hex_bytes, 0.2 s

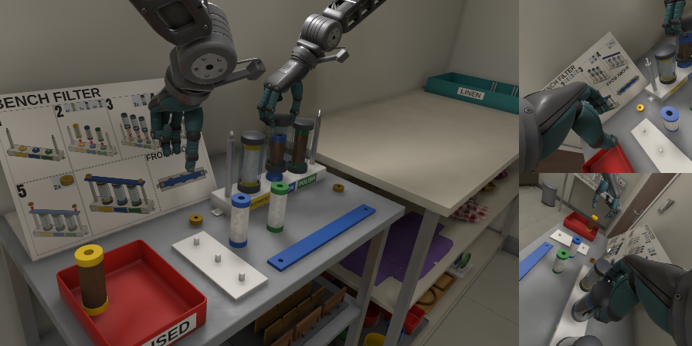R 76 293 903, 0 100 1, -83 1 -56, 49, tips 14 13 124, 24 77 125, 6 78 125, -10 43 56. L -108 270 600, 0 100 0, 57 0 -82, 54, tips 15 -13 125, 24 -81 126, 6 -81 126, -10 -40 66. Base. Camera 487, 4 44 90, 100 -9 0

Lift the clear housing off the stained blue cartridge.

8017FF7F5800800800A478017F28018008008008008008008008008008057FD8008008008007498007EC800800814800800814800800800800800800800
